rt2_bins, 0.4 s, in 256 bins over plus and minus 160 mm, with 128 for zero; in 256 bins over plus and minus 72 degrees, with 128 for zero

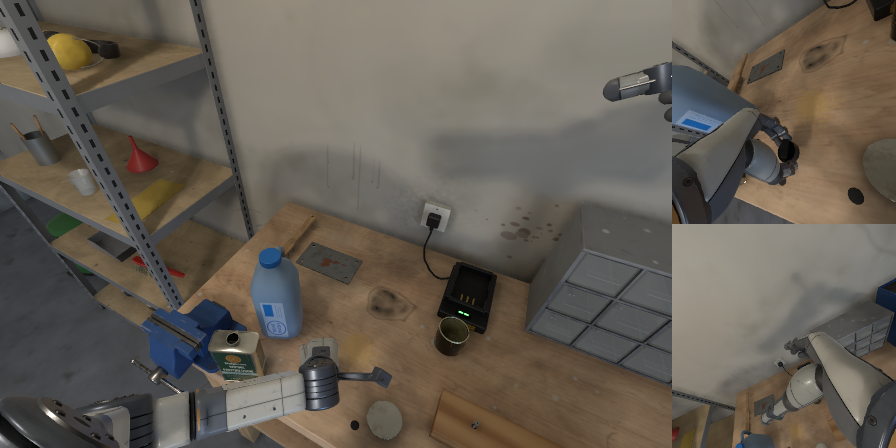R 463 -59 671, 36 78 -50, 86 -49 -14, 96, tips 15 -12 123, 21 106 124, 4 106 125, -13 107 122, -28 104 102. L 380 197 48, -3 -1 -100, -87 -50 3, 28, tips 15 -24 124, 24 -67 125, 6 -67 125, -10 -41 57, -21 -41 51. Camera 114 39 761, 66 35 -67, 47 -89 0

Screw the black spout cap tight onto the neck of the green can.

0 128 128 128 128 128 128 0 128 128 128 128 128 128 128 128 128 128 128 128 128 128 128 132 117 196 124 138 122 220 128 128 128 128 128 128 128 128 128 127 128 127 128 128 128
